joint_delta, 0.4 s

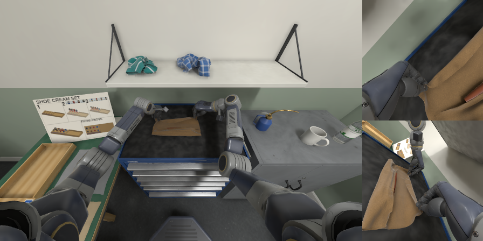R joints -2 52 17 50 43 -83 -78, 662 -87 1028, 20 32 -93, 35 86 37, 0, tips 14 46 124, 23 48 125, 2 49 126, -13 46 122, -28 49 109. L joints 20 56 -53 58 33 -61 14, 684 148 978, 1 0 -100, -98 17 -1, 0, tips 14 -43 125, 19 -53 126, 4 -51 125, -13 -47 121, -28 -49 110. Torso joints 687. Base. Head 0 46. Camera 116 0 1549, 70 0 -72, 0 -100 0

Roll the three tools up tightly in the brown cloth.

R500500500500500500500501t505528486i495484492m503489494r500500500l500501500 L541471504580489513496500t505469485i501520492m501508496r500500500l500499500 B500500500
